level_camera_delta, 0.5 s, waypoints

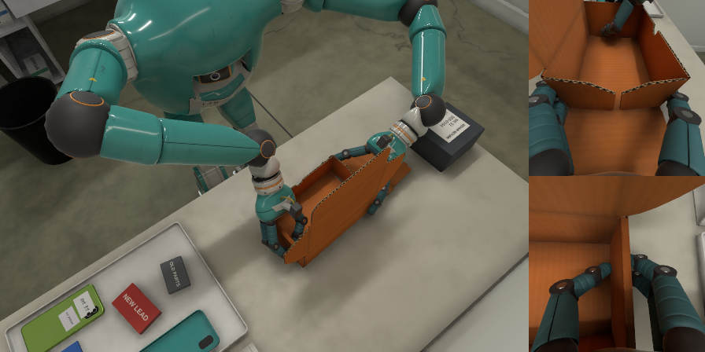R 16 768 276, 26 79 -56, -75 -20 -63, 9, tips 0 -15 142, 12 12 147, -12 9 146. L 157 763 421, -71 48 -51, -59 0 81, 126, tips 0 76 145, 12 -79 143, -12 -74 146. Base. Camera 794, -4 86 51, 100 5 0

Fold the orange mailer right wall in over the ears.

R498497499508499480505t500497500i500502499m500502499 L499500499499500499494t500480507i500506503m500522506
